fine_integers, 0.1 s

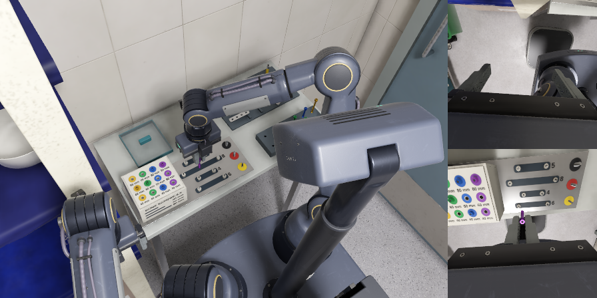R 377 11 1017, 0 -1 -100, 1 -100 1, 9. L 191 312 1123, 0 0 -100, 0 -100 0, 110. Base. Camera -126 276 1944, 45 -31 -84, -52 -85 4
37664,1075,101693,31364,203,27,904,19073,31239,112347,-31401,-3,22,11000,0,0,0

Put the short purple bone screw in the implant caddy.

37781,6939,102130,31441,71,53,28,19068,31284,112328,-31402,-1,16,11000,0,2,0
